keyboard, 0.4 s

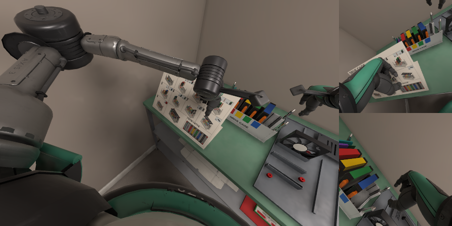R 525 333 304, 29 95 10, 46 -23 86, 26, tips 15 18 125, 15 74 126, 6 43 74, -10 40 66, -21 39 59. L 149 326 283, 0 100 -1, -52 0 -85, 9, tips 15 -30 124, 15 -63 125, 7 -44 75, -10 -41 66, -22 -39 59. Base. Head 17 49. Camera 566, -1 77 64, 100 1 0

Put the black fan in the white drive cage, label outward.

R> d53 f49 s60 i2 e12 x1
